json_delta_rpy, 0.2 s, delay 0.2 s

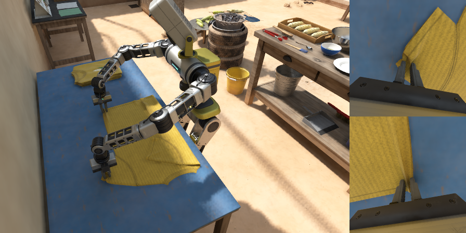R 499 -245 814, 1 0 -100, 100 1 1, 14. L 603 255 815, 3 0 -100, -100 -1 -3, 13. Base. Camera 605 1036 1795, -32 -69 -65, -90 43 0

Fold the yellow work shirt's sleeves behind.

{"right": {"position": {"x": -1.6, "y": -0.1, "z": -0.5}, "rotation": {"roll": -0.1, "pitch": 0.0, "yaw": 0.0}, "grip": 0.07}, "left": {"position": {"x": -2.2, "y": 0.2, "z": -0.1}, "rotation": {"roll": -0.3, "pitch": 0.0, "yaw": 0.0}, "grip": 0.06}}
